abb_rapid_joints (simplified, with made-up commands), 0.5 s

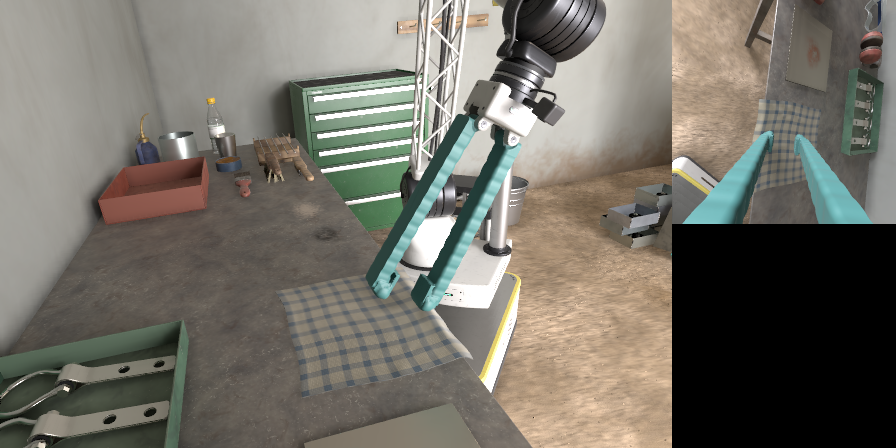R joints -33 11 107 -34 60 5, 756 216 860, 35 -35 -87, 61 -61 50, 54. Torso joints 111. Camera 1267 435 1220, -76 -50 -41, -51 85 -8
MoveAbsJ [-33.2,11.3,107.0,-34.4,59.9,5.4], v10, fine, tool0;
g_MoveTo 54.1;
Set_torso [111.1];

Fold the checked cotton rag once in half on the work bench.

MoveAbsJ [-47.3,15.1,113.3,-55.6,67.7,32.4], v200, fine, tool0;
g_MoveTo 36.0;
